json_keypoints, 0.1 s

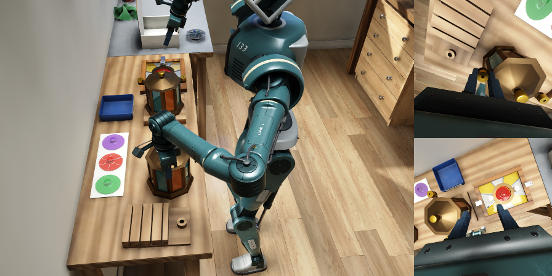R 375 -356 269, 38 -5 -92, -12 -99 0, 60. L 374 297 152, 0 -1 -100, 24 -97 1, 22. Base. Camera 300 1080 1033, -5 -73 -69, -100 6 0
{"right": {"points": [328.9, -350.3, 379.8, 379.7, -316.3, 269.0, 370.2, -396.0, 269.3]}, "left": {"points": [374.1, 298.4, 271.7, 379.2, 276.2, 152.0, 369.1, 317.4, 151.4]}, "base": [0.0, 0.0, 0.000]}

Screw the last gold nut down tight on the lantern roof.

{"right": {"points": [327.9, -350.0, 380.0, 378.7, -316.1, 269.2, 369.3, -395.8, 269.5]}, "left": {"points": [372.0, 299.7, 271.7, 366.8, 280.8, 151.9, 377.5, 315.0, 151.4]}, "base": [-0.1, -0.1, 0.000]}
